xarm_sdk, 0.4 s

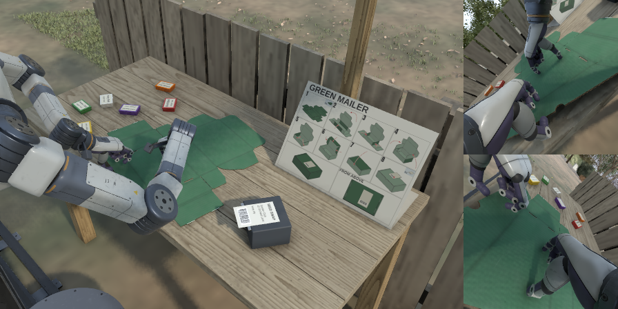R 513 32 15, 2 1 -100, 10 100 1, 59, tips 12 -5 123, 12 93 124, 6 44 73, -10 41 65, -21 39 59. L 366 103 31, 11 -1 -99, -99 5 -11, 22, tips 16 -20 107, 17 -70 107, 6 -43 75, -10 -40 66, -21 -39 59. Base. Camera 28 -958 956, 46 61 -64, 80 -61 -1
right.set_servo_cartesian([513.3, 32.4, 15.2, 179.5, 1.4, 174.4])
right.set_gripper_position(520)
right.move_thumb(12.3, -5.3, 123.4)
right.move_index(11.6, 93.1, 124.4)
right.move_middle(6.2, 43.7, 72.6)
right.move_ring(-10.2, 40.6, 64.5)
right.move_little(-21.4, 39.5, 58.6)
left.set_servo_cartesian([365.5, 103.3, 31.0, -173.5, -0.1, -92.7])
left.set_gripper_position(196)
left.move_thumb(16.4, -19.6, 107.5)
left.move_index(17.0, -70.2, 107.4)
left.move_middle(6.0, -43.2, 74.6)
left.move_ring(-9.6, -39.8, 66.5)
left.move_little(-21.1, -38.8, 59.3)
base.move(0.0, 0.0, 0.0)

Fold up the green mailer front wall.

right.set_servo_cartesian([509.6, 27.3, -12.6, 179.9, 0.0, 174.9])
right.set_gripper_position(386)
right.move_thumb(15.4, 0.2, 124.6)
right.move_index(14.6, 92.8, 125.2)
right.move_middle(6.2, 43.7, 72.0)
right.move_ring(-10.3, 40.6, 64.4)
right.move_little(-21.1, 39.5, 58.8)
left.set_servo_cartesian([385.7, 104.3, 40.0, -173.3, -0.1, -92.5])
left.set_gripper_position(67)
left.move_thumb(17.5, -31.6, 104.5)
left.move_index(16.8, -69.8, 107.5)
left.move_middle(6.0, -43.3, 75.0)
left.move_ring(-9.6, -39.9, 66.6)
left.move_little(-20.7, -38.9, 59.4)
